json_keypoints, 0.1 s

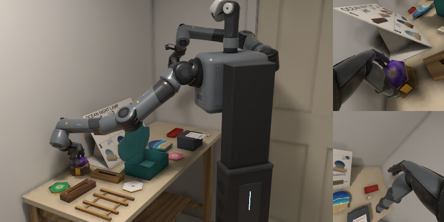R 531 101 432, 0 0 -100, 100 0 0, 96, tips 17 -13 122, 29 106 123, 6 107 125, -13 40 67. L 328 684 59, 20 -3 -98, -88 43 -19, 82, tips 16 5 123, 28 -95 125, 6 -92 124, -14 -43 56. Base. Camera -1236 676 762, 92 -27 -29, -29 -96 -2
{"right": {"points": [531.3, 100.7, 552.4, 473.3, 100.7, 432.4, 589.3, 100.7, 432.4], "thumb": [16.8, -13.0, 121.8], "index": [29.1, 105.9, 123.5], "middle": [5.6, 107.0, 124.6], "ring": [-13.1, 40.4, 67.2]}, "left": {"points": [303.7, 686.7, 176.1, 283.2, 705.8, 48.7, 373.2, 661.5, 68.6], "thumb": [16.0, 5.2, 123.2], "index": [28.0, -95.2, 125.0], "middle": [5.6, -92.1, 124.4], "ring": [-13.5, -42.5, 56.2]}, "base": [0.0, 0.0, 0.000]}

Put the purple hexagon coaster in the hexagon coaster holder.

{"right": {"points": [531.6, 100.4, 552.3, 473.6, 100.3, 432.3, 589.6, 100.3, 432.3], "thumb": [16.8, -12.7, 121.9], "ring": [-13.5, 39.6, 67.7]}, "left": {"points": [303.1, 687.2, 171.9, 288.9, 703.2, 46.0, 365.8, 665.4, 62.8], "thumb": [17.4, -12.8, 125.2], "index": [27.0, -84.3, 126.0], "middle": [5.6, -86.4, 124.6], "ring": [-13.4, -42.6, 56.2]}, "base": [0.1, 0.0, 0.000]}
